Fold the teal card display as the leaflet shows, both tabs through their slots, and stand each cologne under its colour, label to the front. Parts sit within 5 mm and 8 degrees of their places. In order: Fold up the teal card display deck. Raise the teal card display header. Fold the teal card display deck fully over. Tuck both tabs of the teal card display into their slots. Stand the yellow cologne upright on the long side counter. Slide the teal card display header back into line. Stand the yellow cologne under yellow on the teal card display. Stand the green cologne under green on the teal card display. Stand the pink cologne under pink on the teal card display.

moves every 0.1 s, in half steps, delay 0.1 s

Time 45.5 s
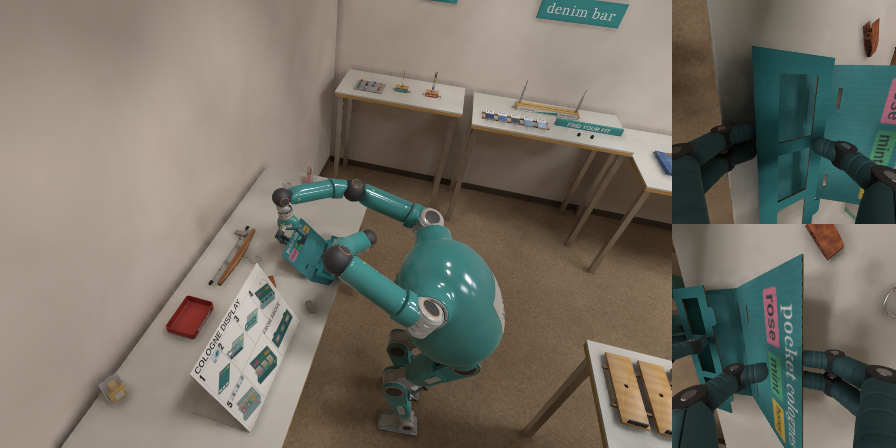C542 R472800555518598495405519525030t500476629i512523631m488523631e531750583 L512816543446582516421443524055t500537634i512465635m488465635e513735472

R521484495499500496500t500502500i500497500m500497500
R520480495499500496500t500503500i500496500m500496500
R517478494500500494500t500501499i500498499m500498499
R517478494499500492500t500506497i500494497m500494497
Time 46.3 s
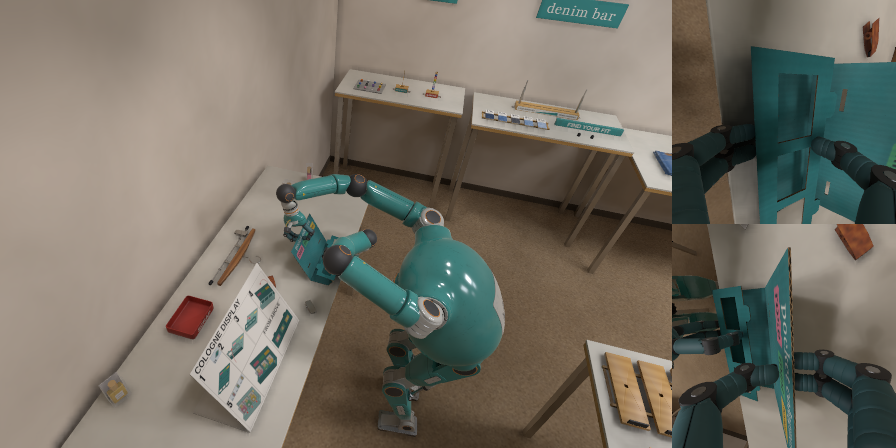C542 R481793553526596493407527525008t500488625i512513627m488512627e533747586 L512816543446582516421443524055t500536634i512465635m488465635e513735472

R504494499499500498500t500502499i500498499m500498499
R504496499t500506498i500494499m500494498
R506498498t500506498i500493499m500493498
R506498500t500505499i500494499m500494499
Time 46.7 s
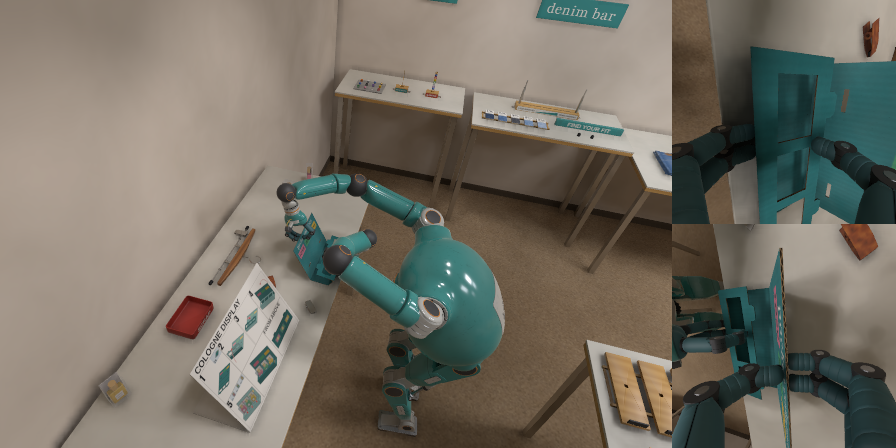C542 R482792552527596493407528525000t500492624i512509626m488509627e533746586 L512816543446582516421443524054t500536634i512465635m488465635e513735472

R506496500t500506499i500494499m500494499
R511496496501500502500t500507498i500493498m500493498
R517494494t500508497m500492497 Lt500501500
R521494495501500504500i500492496
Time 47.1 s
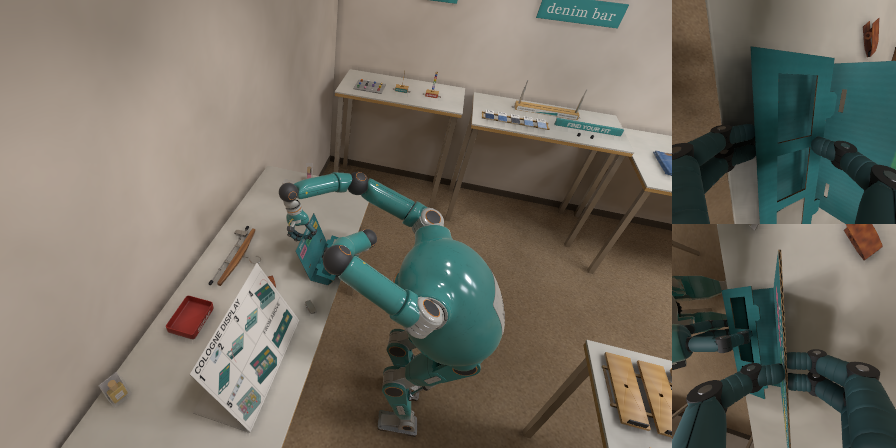C542 R484791552526596493407527525000t500492626i512508629m488507629e534745588 L512816543446582516421443524054t500536634i512465635m488465635e513735472

R525494493502500506500t500509495i500491496m500491496
R525496493503500508500e520484527
R523498494501500510500e522482528
R521500495503500514500
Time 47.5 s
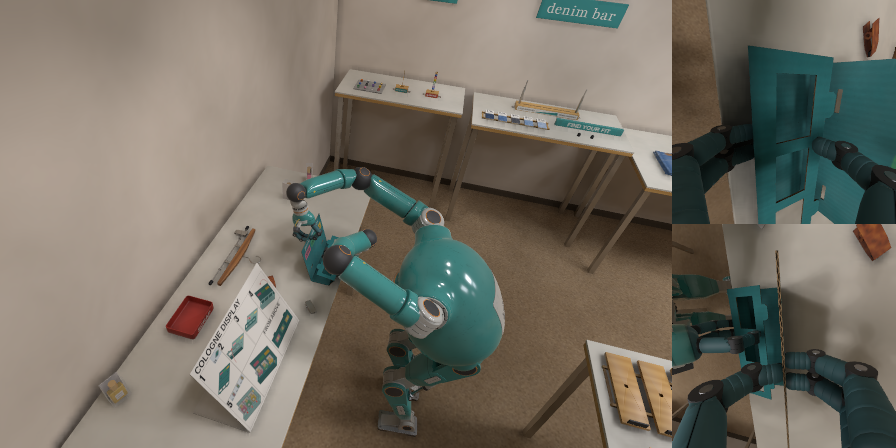C542 R489790550522598495406522525000t500493627i512507629m488507629e537743593 L512816543446582516421443524055t500537634i512465635m488465635e513735472

R520502495505500513500
R512502498503500508500
hold
Lt500499500
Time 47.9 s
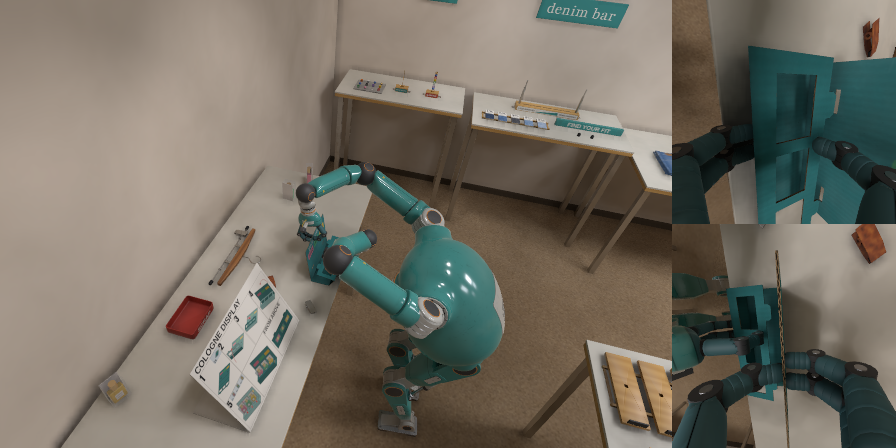C542 R492789550514599497404514525000t500493627i512507629m488507629e541740598 L512816543446582516421443524055t500537634i512464635m488465635e513735472

R500504500500500500500
hold
hold
R502508499 L497500503499496498500
R502512499 L496500506498494494500
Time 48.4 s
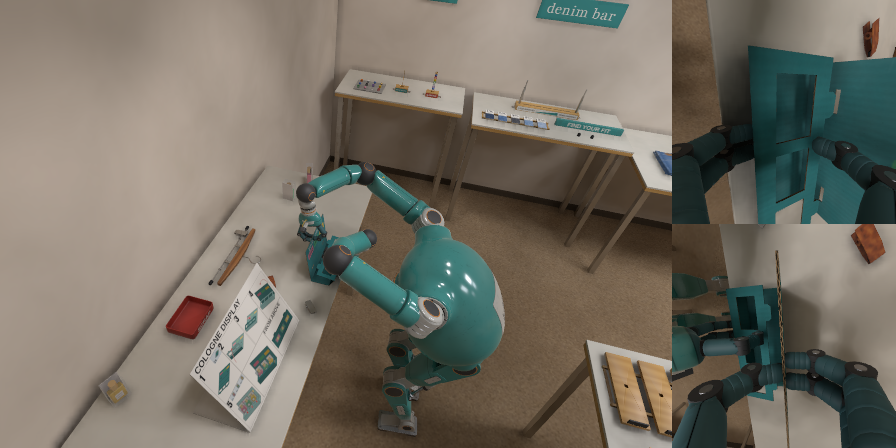C542 R492789550513599497404514525000t500493627i512507629m488507629e541740598 L512816543446582516421443524055t500537634i512464635m488465635e513735472

R502512499500500500500 L496500506497496492500
R504512499 L495498504499498490500
R504512499500500500500 L492496503499500490500
R502512499501500502500 L492496503497500491500
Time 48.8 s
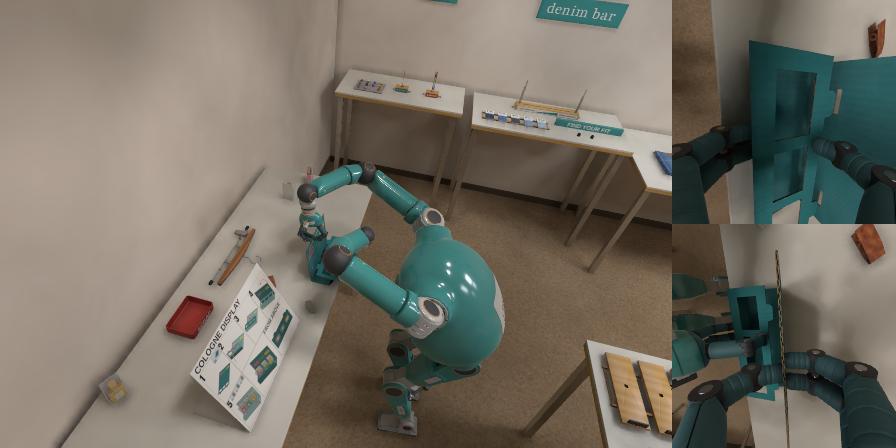C542 R492789549512599496404513526000t500493627i512507629m488507629e542740599 L511816543450585513417448522056t500537634i512464636m488464635e513736472

R502512499 L492498503496500489500i500501500
L492498503498500488500
L492496503499500490500i500502500m500502500
L492498503497500492500
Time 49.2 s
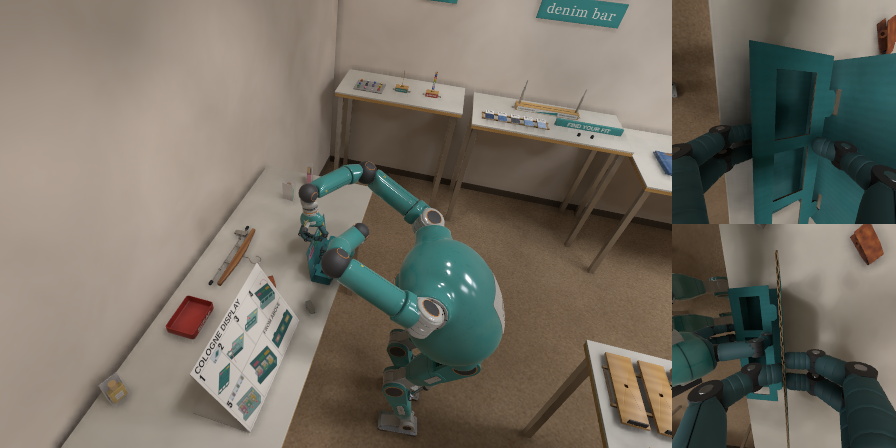C542 R493789549511599496404511526000t500493627i512507629m488507629e542740600 L510816544457590512414456523056t500536634i512463636m488463636e511737470

L492498503497500492500
L491500503497500492500
Li500503500m500503500
L492502503499500498500i500503499
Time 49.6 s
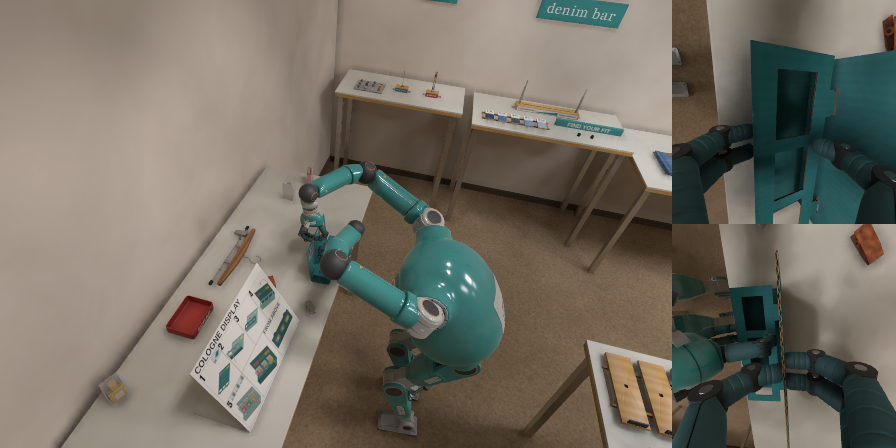C542 R493789549511599496404511526000t500493627i512507629m488507629e542740600 L509815544463592510411461524056t500536634i512463636m488463636e511738469

Li500504499
L494502502
L496504501m500504500
L496506501
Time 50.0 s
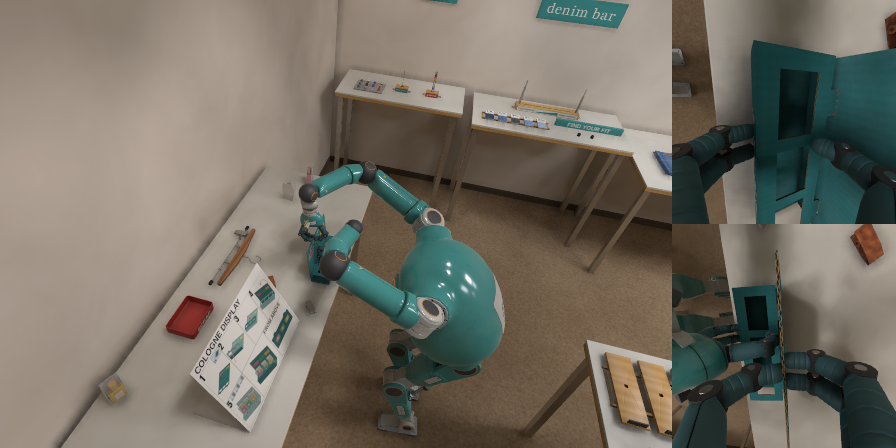C542 R493789549511599497404511526000t500493627i512507629m488507629e542740600 L508815544464593510411462525056t500536634i512464635m488463636e510739469

Lm500504499
L496504501
hold
Li500504499
hold
Li500504500
hold
R504512499503500501500 L496504499501500502500i500504500
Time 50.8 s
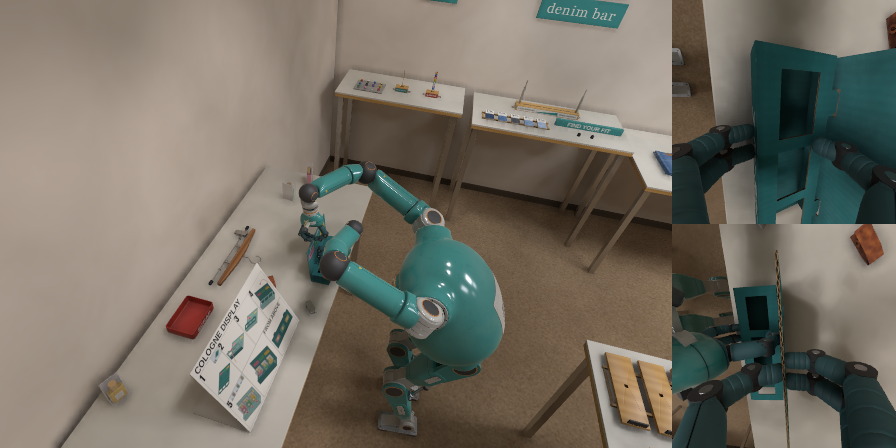C542 R493789549511599497404511526000t500493627i512507629m488507629e542740600 L508816544463593510411462525056t500537634i512464635m488464635e510739469

R508510497503500503500 L496504499501500504500
R511510496503500508500 L496504499502500506500t500500501
R513510495503500509500 L496504499502500506500
R513510495503500509500 L497502499502500506500
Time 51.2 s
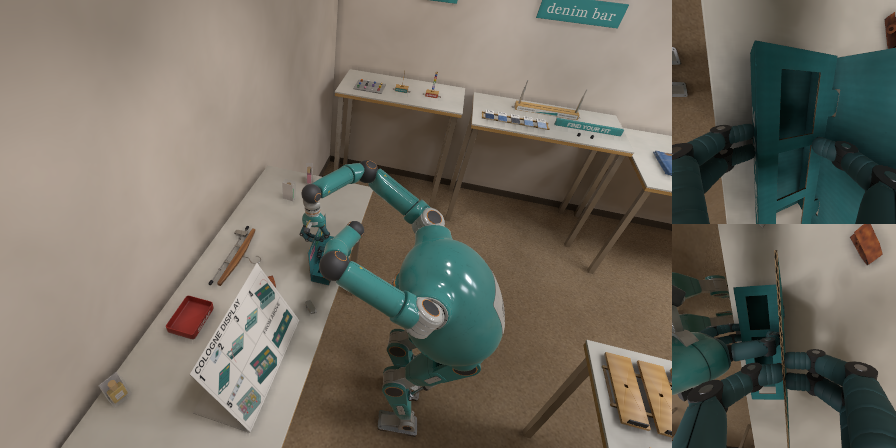C542 R494789549507600498404507526000t500493627i512507629m488507629e544739601 L508816544461592511412460524056t500537634i512464636m488464635e510739469

R509512497503500508500 L497502499502498506500t500499500
R506512498 L496502499501498508500i500504499
L496502499501500508500
R499512498500500500500 L496500499502500506500
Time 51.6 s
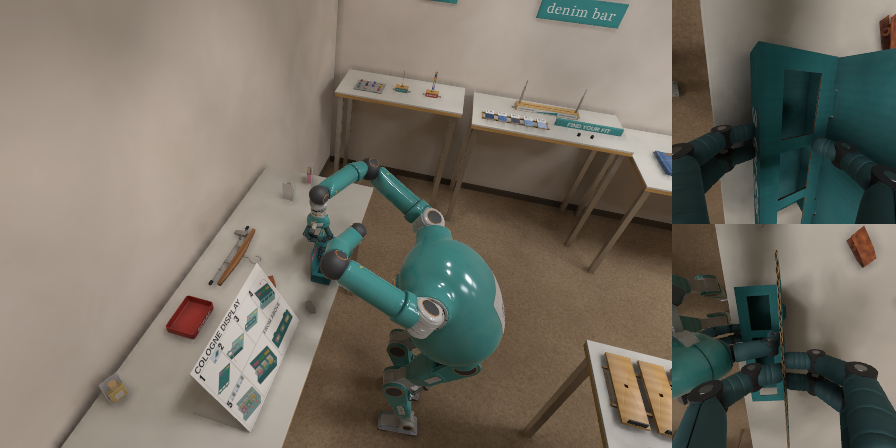C542 R497789548500600500403501526000t500493627i512507629m488507629e546738603 L509816544457590512414455523055t500537635i512465635m488465635e511738470

R499512498 L494500500502500506500m500503500
L494500500501500508500i500503500
L494502500501500508500
L494502500502500506500
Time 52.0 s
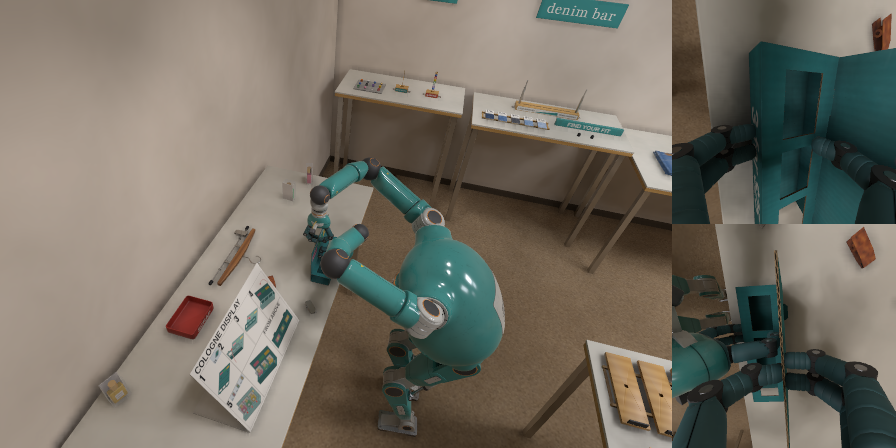C542 R497789548500600500403500526000t500492627i512507629m488507629e546738604 L508816544453587513416451523054t500536635i512465635m488465635e511737471

Rt500510494 L492500501501500504500m500502500
hold
R500512500 Li500503500
L494502500i500503500
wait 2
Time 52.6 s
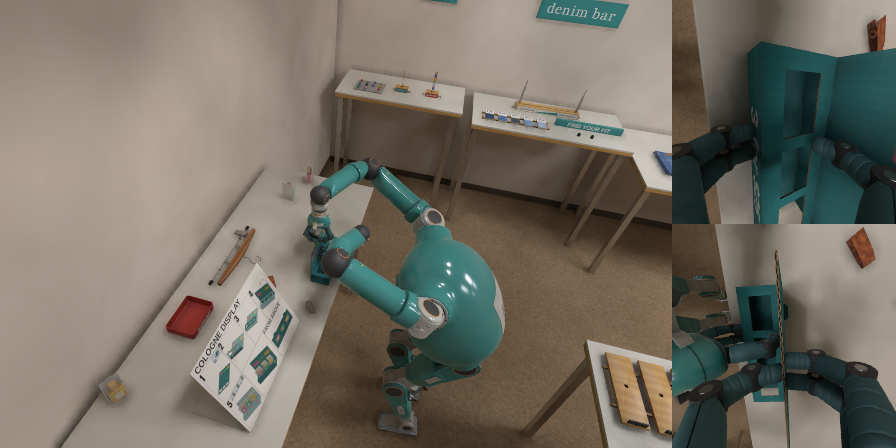C542 R497789548500600500403500526000t500493627i512507629m488507629e546738604 L508816544451586513417450523055t500536635i512464635m488464635e512737471

R500512500502500499500 L492502501501500504500
R502512499 Lm500502501
R502512499500500500500 L490502501
R500512500500500500500
Lm500503500
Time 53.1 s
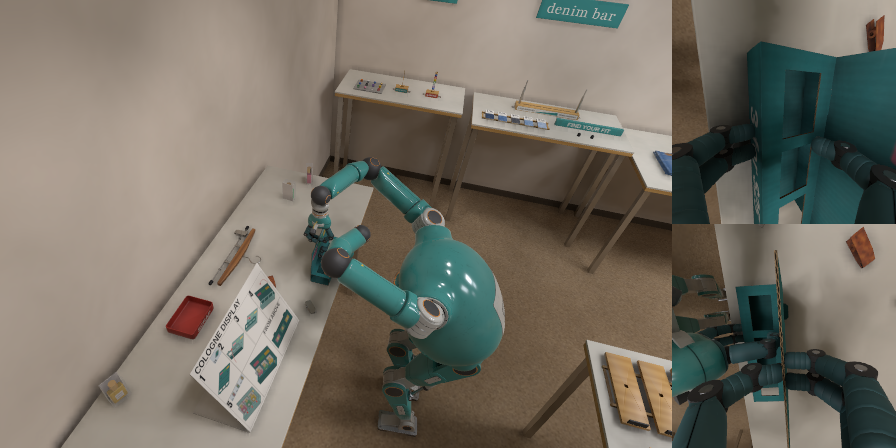C542 R497789548498600500403499526000t500493627i512507629m488507629e546737604 L508816544451586514417449523055t500536635i512464635m488464636e512737471

hold
R500512500
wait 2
R502512499500500500500
R504510499501500502500
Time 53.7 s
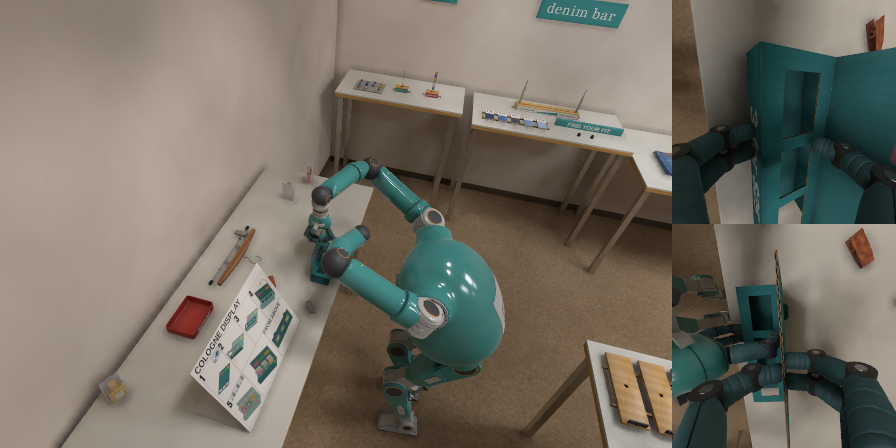C542 R497789548498600500403498526000t500493627i512507629m488507629e547737604 L508816544451586514417449523055t500536635i512464635m488464636e512737471

hold
hold
L494502500i500504501m500504500
L497502499501500504500
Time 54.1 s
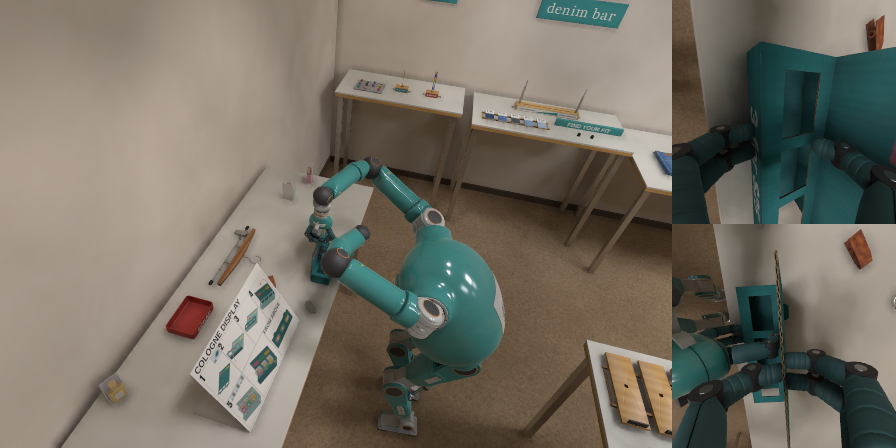C542 R498789548496600500404496526000t500493627i512507629m488507629e547737604 L508816544451586514417449523055t500536635i512464635m488464636e512737471

L503502497502500506500
R498510501501500497500 L507500496
R496510501501500496500 Li500502500
Lm500499500
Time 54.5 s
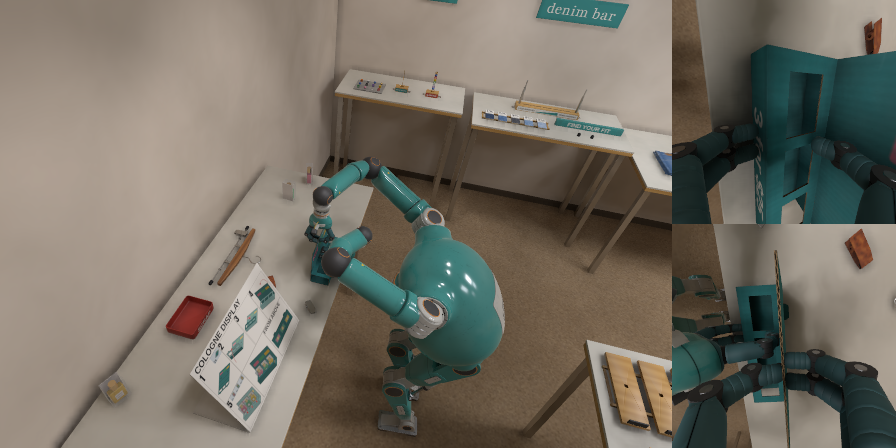C542 R497789548497600501404497526000t500493627i512507629m488507629e547737604 L509816543449585514418447522052t500536635i512467636m488467636e512737471

R494510500500500494500 Li500498500m500497500
R492510501
R494510500499500496500 Li500497499
hold
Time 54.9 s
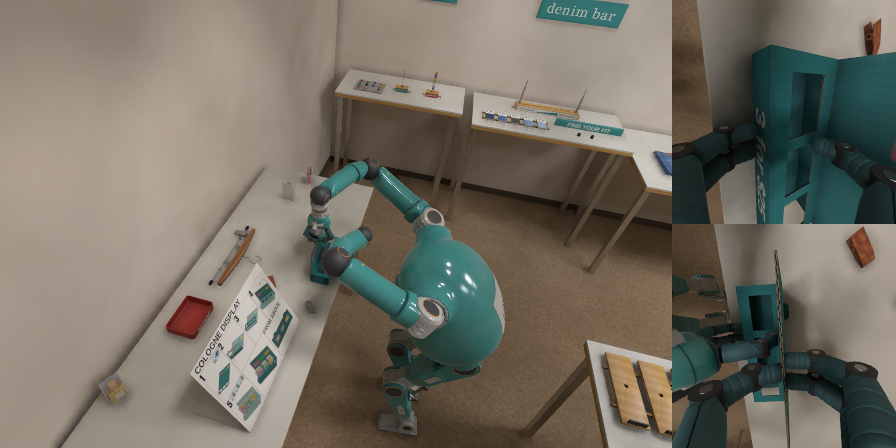C542 R497789548499600500403499526000t500493627i512507629m488507629e546737603 L509816543449585514418447522054t500536635i512466636m488465636e512736471

hold
R498504501t500505497i500496498m500496498 L502500499
R498500501t500500499i500499500m500499500 L506498498499500498500
R500498500t500498500i500501500m500501500 L510496499499500496500
Rt500497500i500503500m500503500 L512494498498500494500e504490501
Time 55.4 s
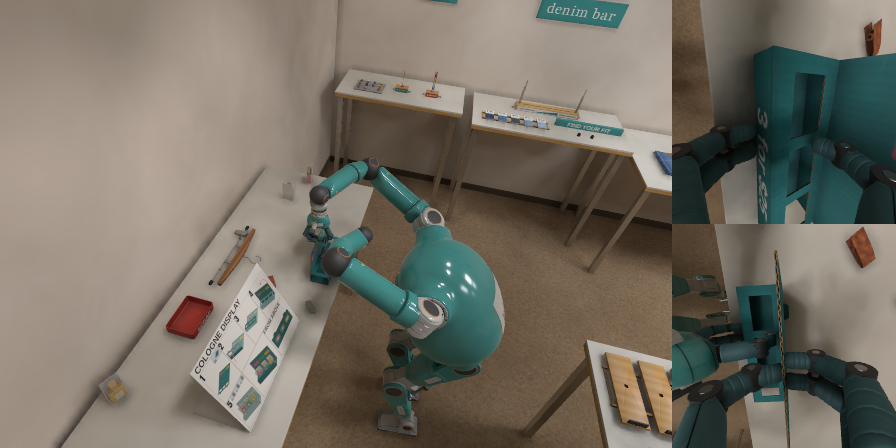C542 R496789548500600500403500526000t500492627i512507629m488507629e546738603 L510815543449585514418447522055t500536635i512464635m488465636e512736471

Rt500497500i500504500m500504500 L513492495497500492500
R498498501t500501500i500500499m500501500 L515488495497498492500
R498490501t500493501i500508501m500508501 L521486495497498491500
R500474500t500484502i500517501m500516501 L525482493496500489500
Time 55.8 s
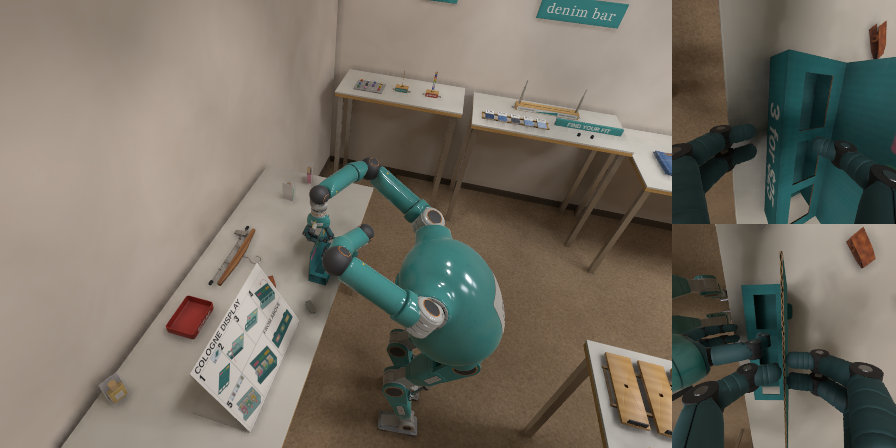C542 R496788548500600500403500526004t500489627i512510629m488510629e546737603 L513814542453587513416451523055t500536635i512464635m488465636e513734471

R499454498t500481503i500518501m500518501 L529478492497500486500
R499442498 L531476492497500484500
R500450500i500506500e506474485 L535472490494500483500
R500466500 L535472490494500483500
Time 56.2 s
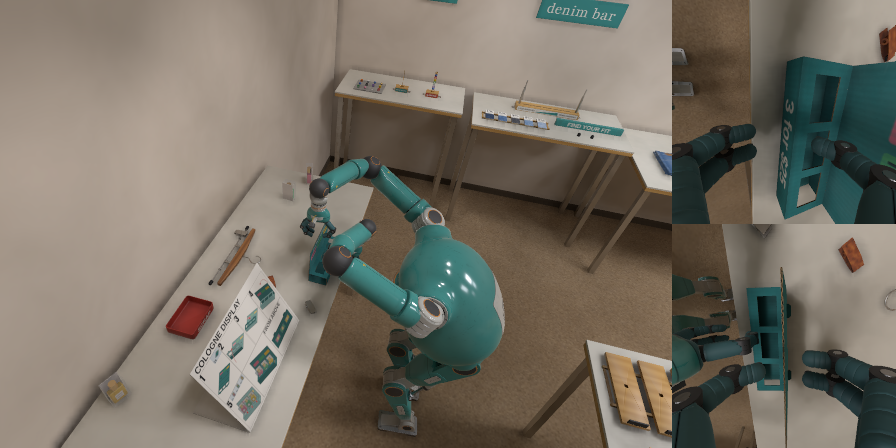C542 R496779548500600500403500526038t500472630i512527630m488527631e546734602 L519809541462592511411461524055t500536635i512464635m488465636e513733469

R500484500 L521484495496500489500
Rt500500499 L506494500
hold
hold
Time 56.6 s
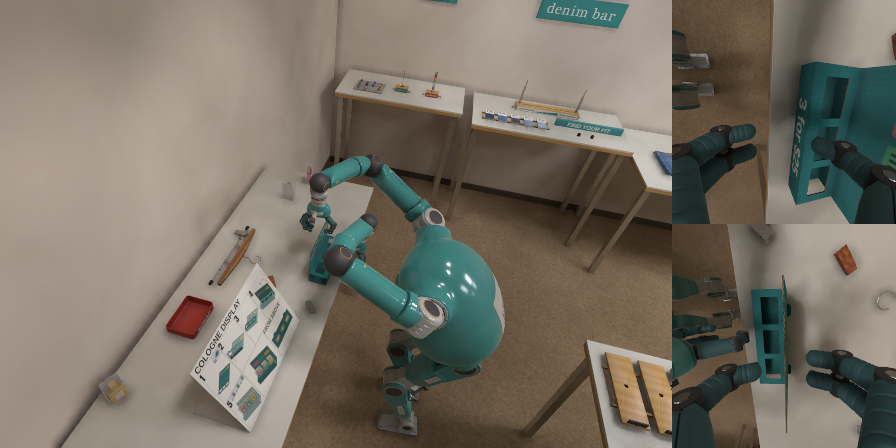C542 R496775548500600500403501526043t500469630i512529630m488529631e547731600 L524805539470595508408469525055t500536635i512464635m488465636e513732467

hold
Lt500501500
Lt500505504i500495504m500495504
Lt500517510i500483510m500483510
Lt500528511i500472511m500472511
Lt500530506i500474507m500474507
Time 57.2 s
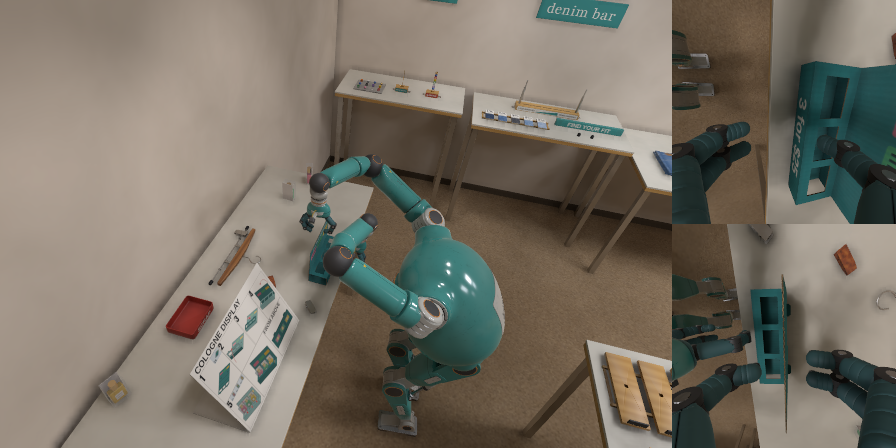C542 R496775548500600500403500526043t500470629i512529630m488529631e547731600 L524805539470595508408469525079t500548642i512452643m488452643e513732468

Li500480501m500479501
Lt500511499i500489500
hold
hold
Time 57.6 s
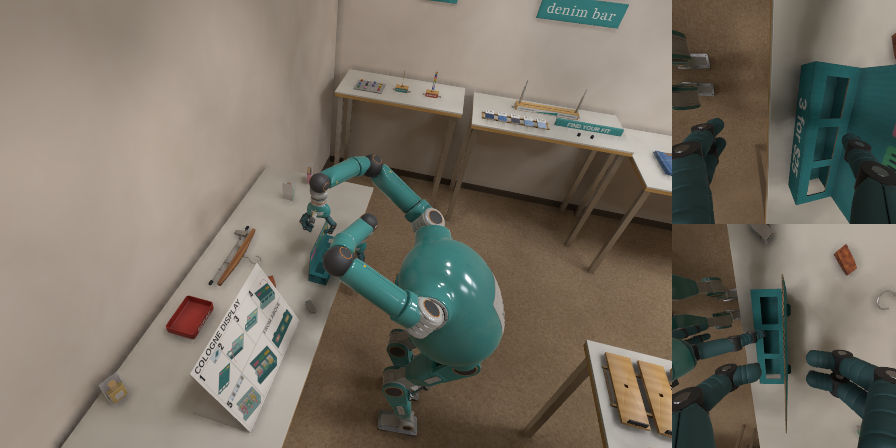C542 R496775548500600500403501526043t500470629i512529630m488529631e547731600 L524805539470595508408469525126t500574646i512426646m488426647e513732468

R506490504 L500486500499500498500t500495500i500505500m500505500
R514476510 L500468500500500494500t500487500i500513500m500513500
R525458519 L500442500499500490500m500512500
R536446524 L498420501496500489500t500490500i500510500m500511500
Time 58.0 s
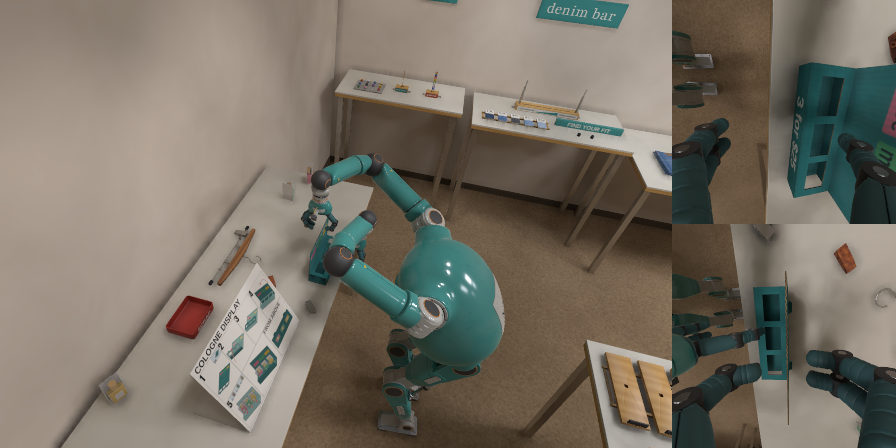C542 R498771549500600500403500526043t500470629i512529630m488529631e548731601 L524801539473596508407472525114t500566646i512435647m488435647e513731466

R544440529 L499406503495500487500t500493500i500511500m500510500e517466488
R547440533 L499404503497500486500t500495500i500504500m500505500
R552446535 L501404502497500486500t500495500i500504500m500504500
R558452539 L499404503495500487500t500502500i500501500
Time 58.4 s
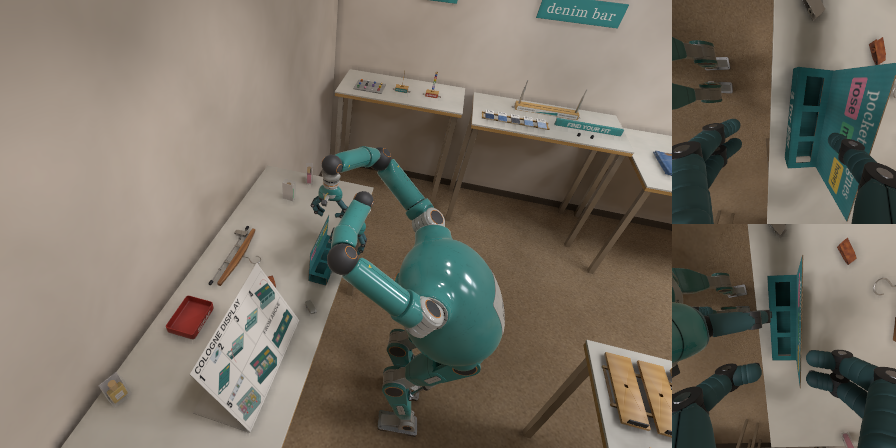C542 R508759556500600500403500526043t500470629i512529630m488529631e555726606 L524780539483598505405482526095t500557646i512444647m488445647e516724463

R564462546 L499404503495500487500t500496501i500508500m500509500
R569472548e558494541 L499404503495500487500t500497500i500502500m500501500
R572478549 L499406503495500487500t500494500i500503500m500504500
R574482549 L499412503495500487500t500486499i500509500m500508500
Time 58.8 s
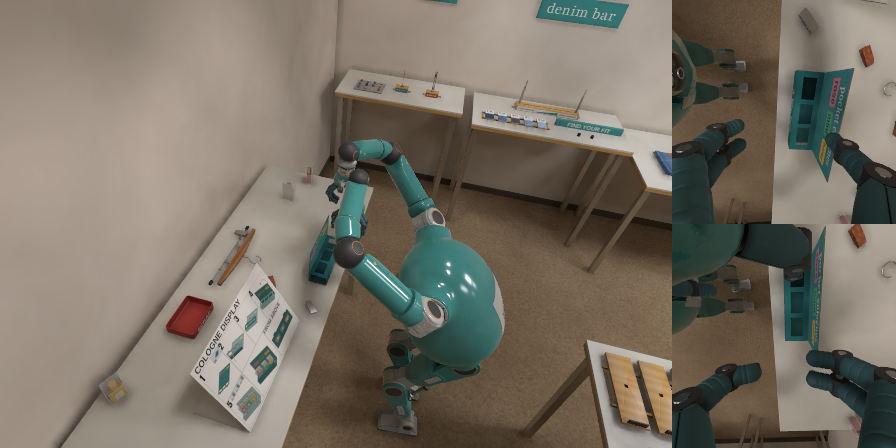C542 R522751566500600500403500526043t500470629i512529630m488529631e567725614 L524759539493600502404493526088t500554646i512449647m488450647e521719465

R571484548e559506537 L498434501499500490500t500500499i500499500m500498500
R564484544e565498529 L500460500498500494500
R547486533e557492519 L500482500
R531492521e539492510 L500494500t500503500
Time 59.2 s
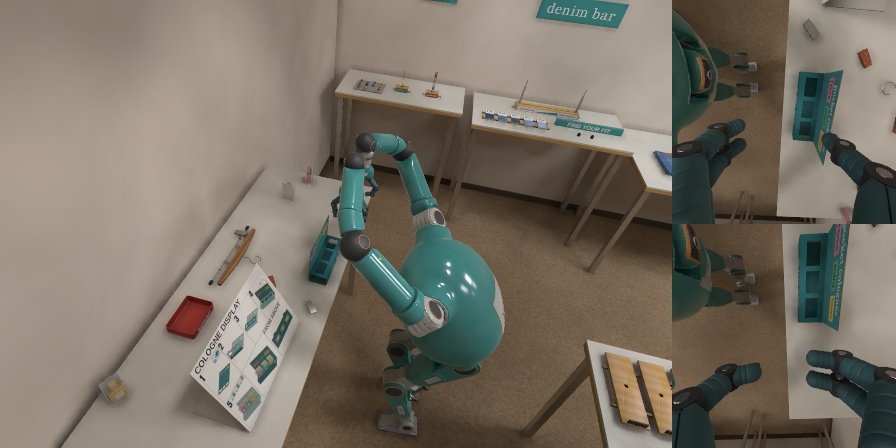C542 R537748576500600499403500526043t500470629i512529630m488529631e581725622 L524747539500600500404500527085t500552646i512449647m488449647e525716469

R514498510
R503500501
hold
hold
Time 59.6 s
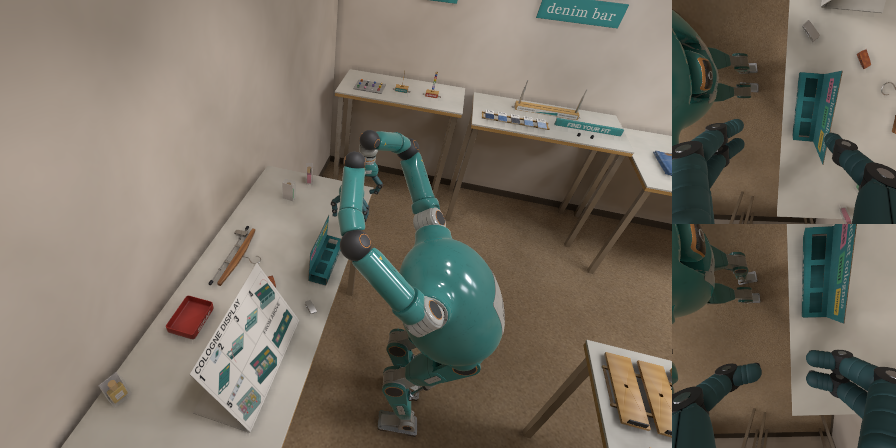C542 R540747577500600500403501526043t500470629i512529630m488529631e586725624 L524747539500600500404500527088t500554646i512448647m488448647e525715470

hold
B501501500
B502504499
B503507498
B504510498
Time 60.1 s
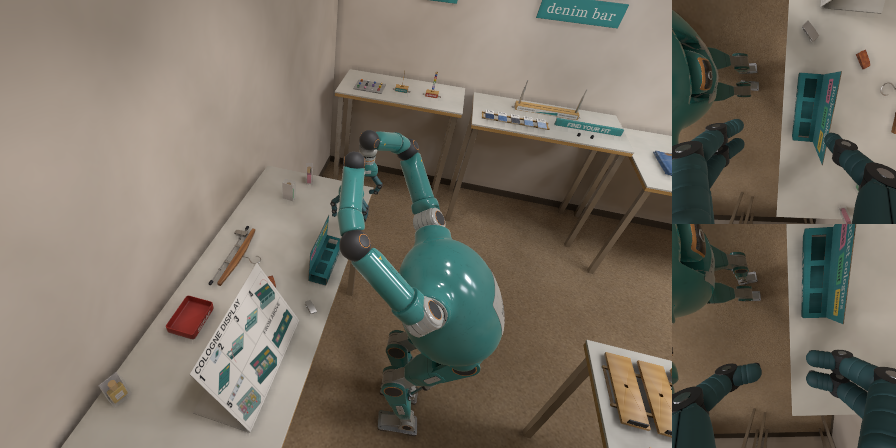C542 R539747577500600499403501526043t500470629i512529630m488529631e585725623 L523747539500600500404500527088t500554646i512448647m488448647e525715469

B506513497
B507516496
B509519496
B510521495
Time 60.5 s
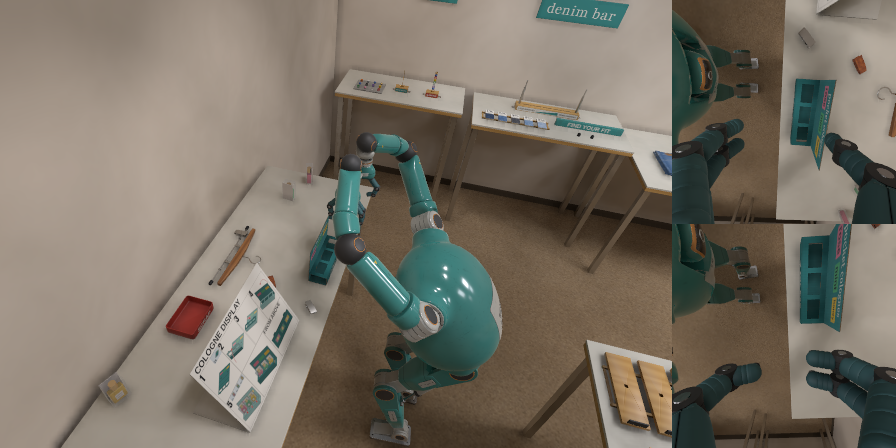C542 R536747572500600499404501527043t500470629i512529630m488529631e583725619 L520747534500600500404500528088t500554646i512448647m488448647e521715465

B511523495
R500500500 B511526494
B513528493
B514529493
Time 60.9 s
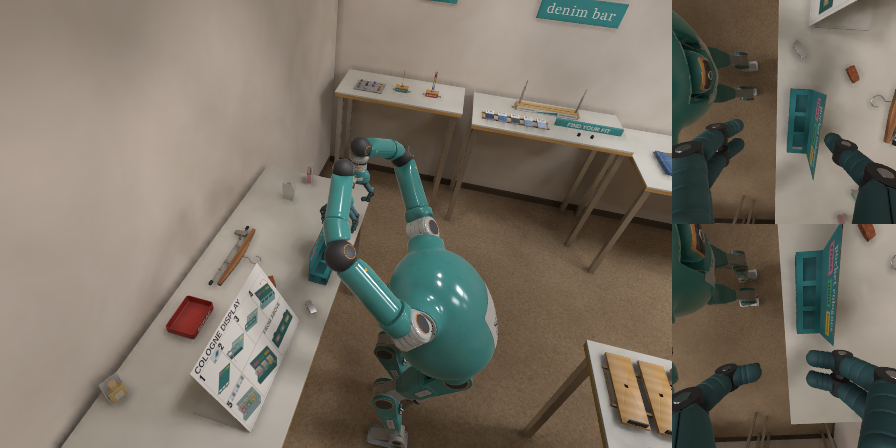C542 R531747564500600499404501529043t500470629i512529630m488529631e578725610 L514747527500600500404500529088t500554646i512448647m488448647e514715458

B515532493
B515533492
B516535492
B516536492
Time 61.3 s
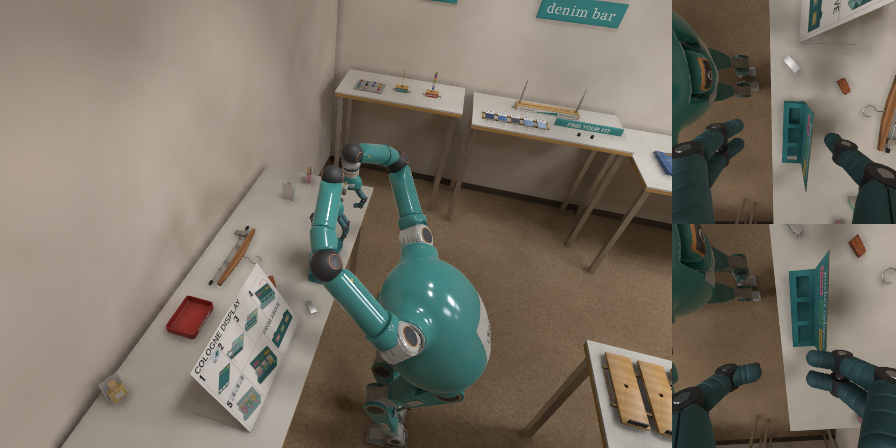C542 R523747554500600500405501531043t500470629i512529630m488529631e572725599 L505747517500600500405500532088t500554646i512448647m488448647e504715448

B517537491
B518538491
B518539491
B518539491
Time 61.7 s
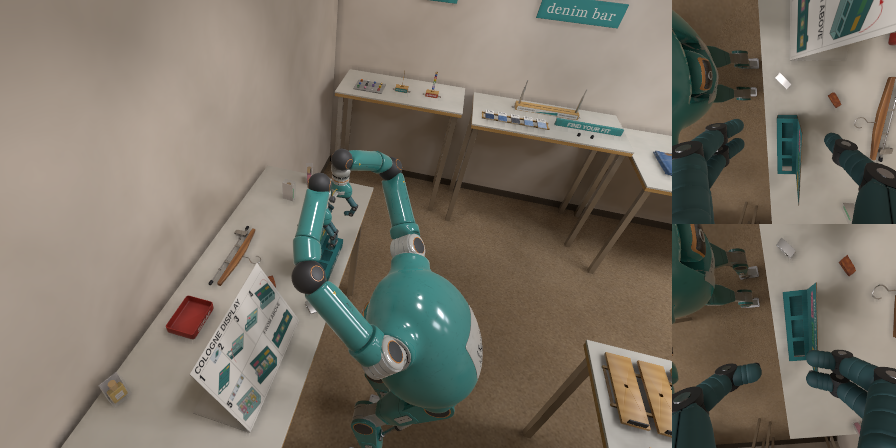C542 R513747542500600499406501533043t500470629i512529630m488529631e564725586 L495747505500600500406500534088t500554646i512448647m488448647e492715437

B518539491
B518539491
B518539491
B518539491
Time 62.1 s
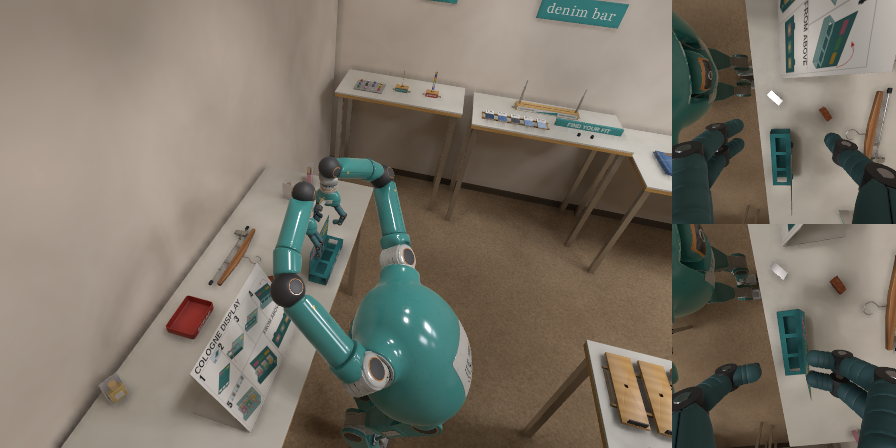C542 R503747529500600500407501536043t500470629i512529630m488529631e555725572 L483747493500600500407500537088t500554646i512448647m488448647e479715425

B518538491
B517537491
B517536492
B516535492
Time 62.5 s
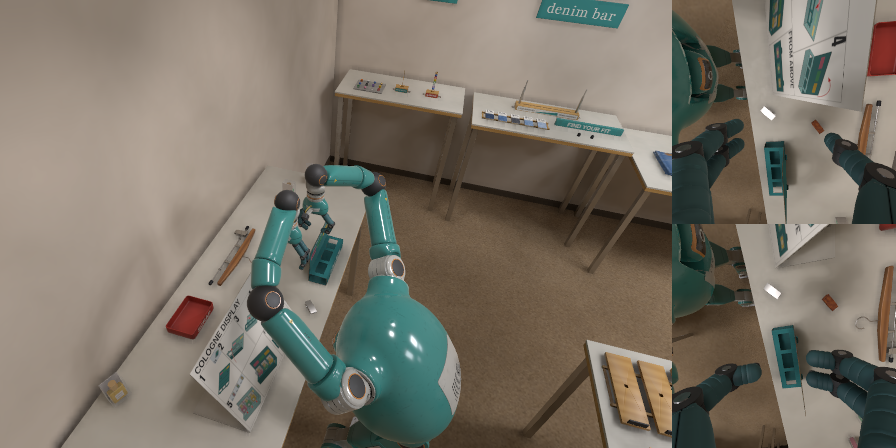C542 R493747518500600500408501539043t500470629i512529630m488529631e546725559 L472747482500600500408500539088t500554646i512448647m488448647e466715414

B515534492
B514531493
B514530493
B513528493
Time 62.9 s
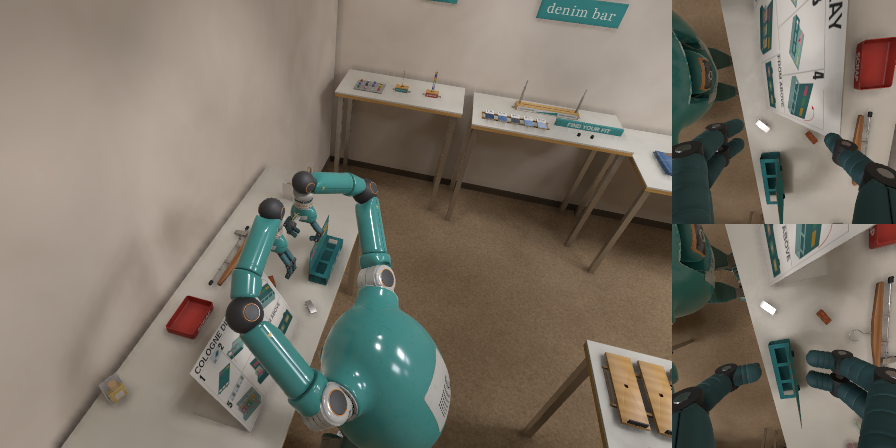C542 R484747508500600500409501541043t500470629i512529630m488529631e537725548 L462747473500600500409500541088t500554646i512448647m488448647e454715405

B512526494
B511524495
B510521495
B508518496
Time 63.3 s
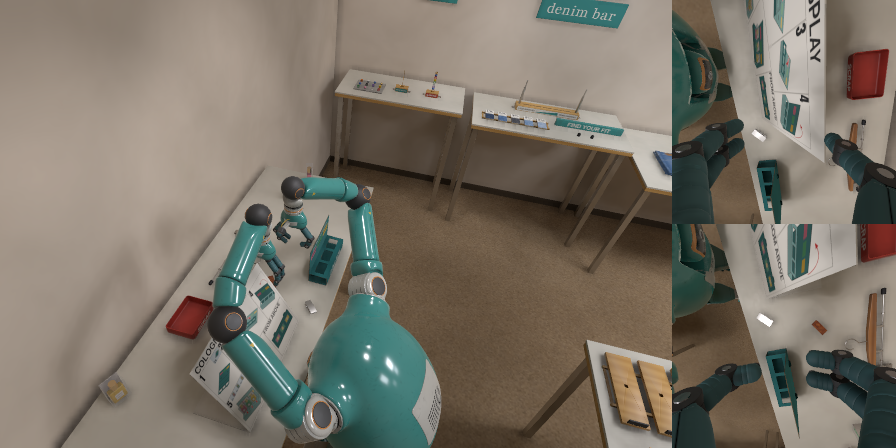C542 R477747501500600500409501542043t500470629i512529630m488529631e530725539 L454747466500600500410500543088t500554646i512448647m488448647e445715398

B507515497
B506513497
B505510497
B503507498
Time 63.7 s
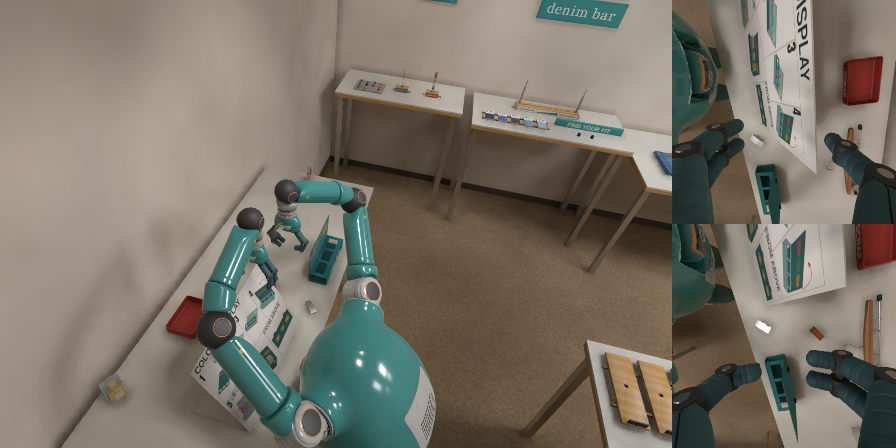C542 R472747496500600500410501543043t500470629i512529630m488529631e526725534 L450747462500600500410500544088t500554646i512448647m488448647e439715394

B502505499
hold
hold
hold
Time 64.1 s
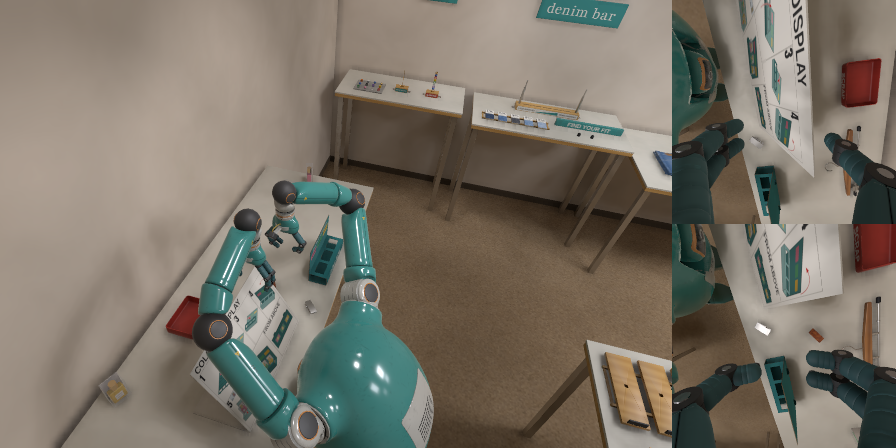C542 R471747495500600500410501543043t500470629i512529630m488529631e525725532 L449747461500600500410500544088t500554646i512448647m488448647e437715392

hold
hold
L497500499
L487500494498506501500
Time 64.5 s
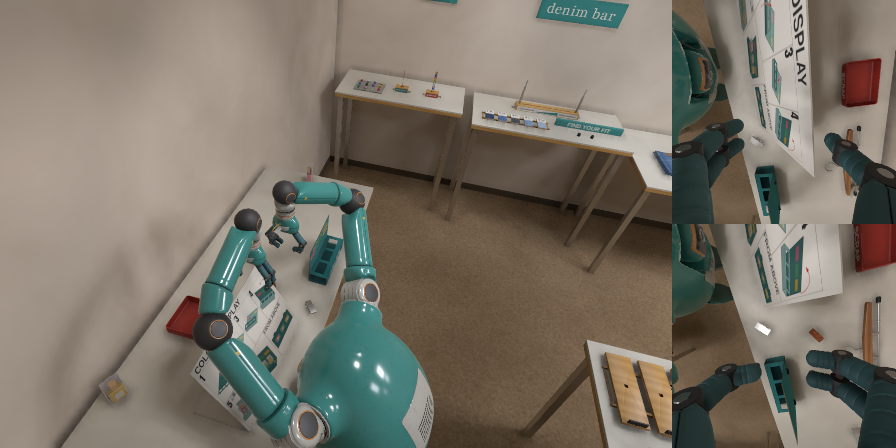C542 R471747495500600500410501543043t500470629i512529630m488529631e525725533 L449747461500600500410500544088t500554646i512448647m488448647e437715392

L473500485498512501500
L451500470497522502500
L430500457495532503500
L415500452493536504500
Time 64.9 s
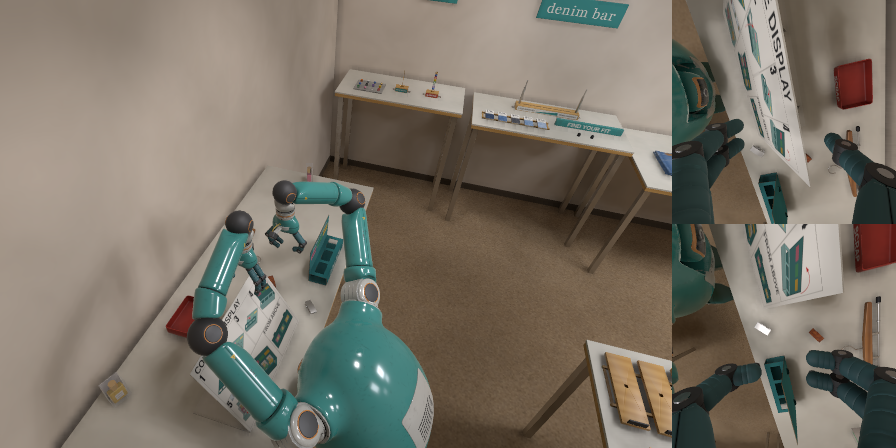C542 R472747495500600499410501543043t500470629i512529630m488529631e525725532 L441747456499600498416500555088t500554646i512448647m488448647e434717390

L412500451494538506500e480500456
L412500451494540506500e483498454
L413498448494540506500e484498456
L413506448495540507500e483500454
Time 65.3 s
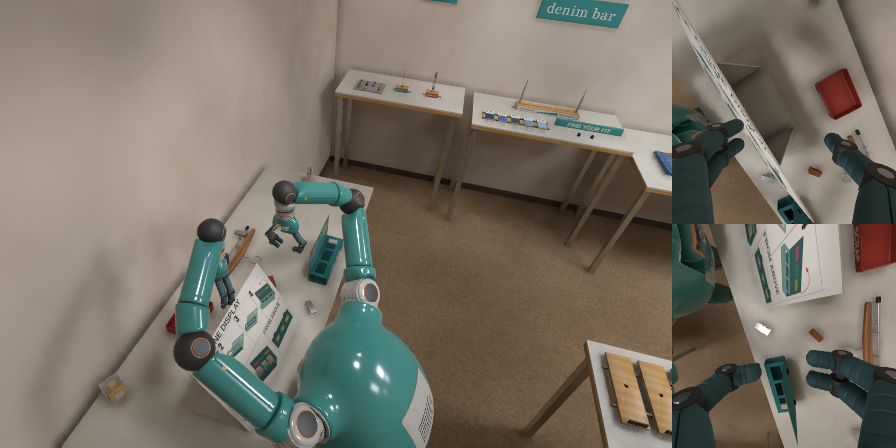C542 R472747495500600499410501543043t500470629i512529630m488529631e525725533 L421747445494600495436500577088t500554646i512448647m488448647e429718381

L414510450495540507500e481508454
L418520452497536506500e475518457
L424528456497534506500
L432538461497532506500
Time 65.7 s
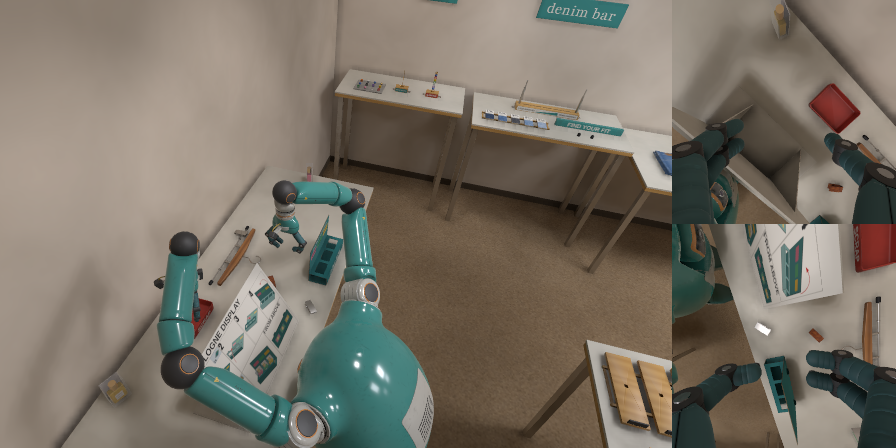C542 R471747495500600499410501543043t500470629i512529630m488529631e525724532 L403750434488599495459500591088t500554646i512448647m488448647e424720371

L435542463498530505500e482518455
L435544463499530507500e489512451
L437544462499530507500
L437544462498528505500
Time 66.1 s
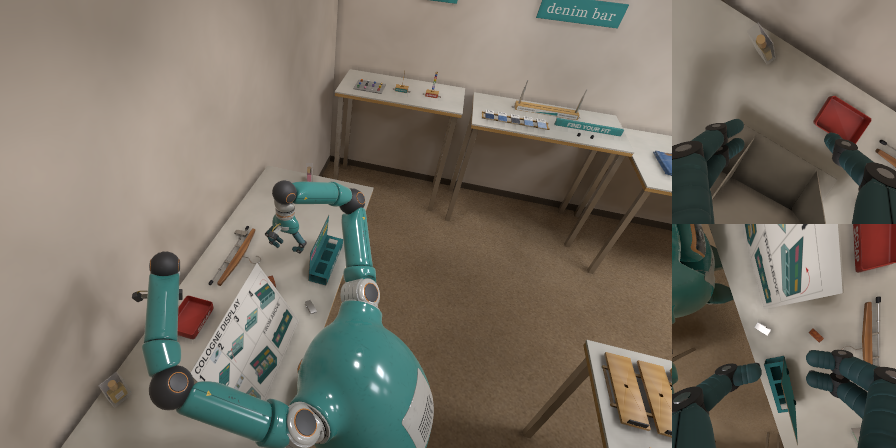C542 R471747495500600499410501543043t500470629i512529630m488529631e525725533 L388759426482598497482500598088t500554646i512448647m488448647e420724361

L437544462498528505500
L435544463501528506500
L437544462501528506500
L437542462501528506500
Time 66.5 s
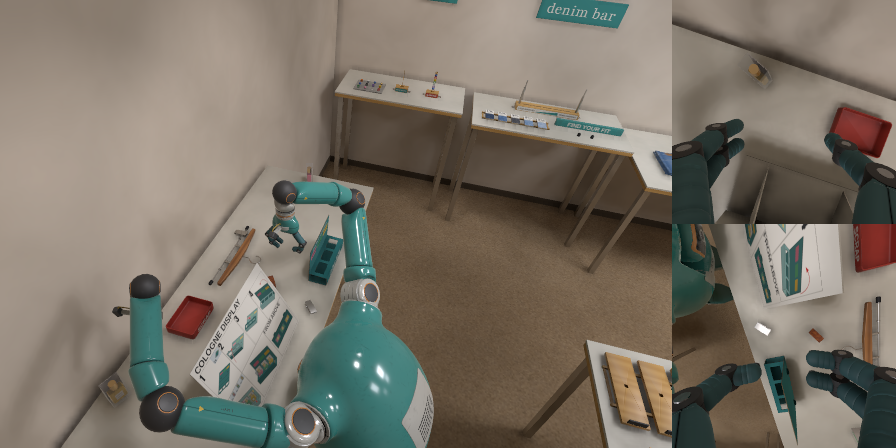C542 R471747495500600499410501543043t500470629i512529630m488529631e525725532 L374769418477597501503500600088t500554646i512448647m488448647e417731352

L436544465501528506500
L436544465501528506500
L437544462501530506500
L437542462501530506500
